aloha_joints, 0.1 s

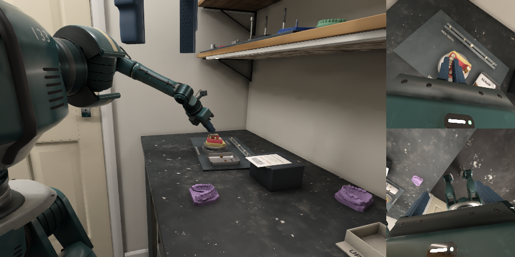R joints 128 7 -89 86 -52 97 -98, 350 46 374, 0 0 -100, 0 -100 0, 110. L joints 77 130 -103 113 45 -40 71, 198 697 96, 35 57 -74, 86 -51 2, 10. Torso joints 385. Base. Camera 482 -192 340, -37 90 -25, 92 38 1
[1.340, 2.262, -1.805, 1.979, 0.782, -0.692, 1.237, 0.09, 2.237, 0.119, -1.556, 1.506, -0.914, 1.695, -1.706, 1.00, 0.385, 0.000, 0.000, 0.000]

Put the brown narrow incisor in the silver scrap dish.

[1.420, 2.260, -1.825, 2.038, 0.659, -0.858, 1.441, 0.09, 2.237, 0.119, -1.556, 1.506, -0.914, 1.695, -1.706, 1.00, 0.385, 0.000, 0.000, 0.000]
